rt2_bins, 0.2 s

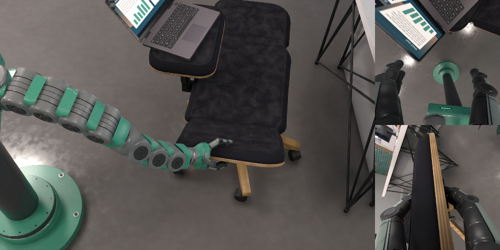R 909 -245 681, 84 16 -52, -33 -61 -72, 53, tips 0 -50 150, 12 14 149, -12 26 152. L 593 282 1048, 0 0 -100, 11 -99 0, 126, tips 0 75 145, 12 -74 147, -12 -74 147. Camera 642 -997 1989, 10 57 -82, 98 -19 -1

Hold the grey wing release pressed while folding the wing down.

0 122 115 103 153 119 127 176 128 131 128 128 128 128 128 128 128 128 128 128 128 128 128 0 128 128 128 128 128 128 128 128 128
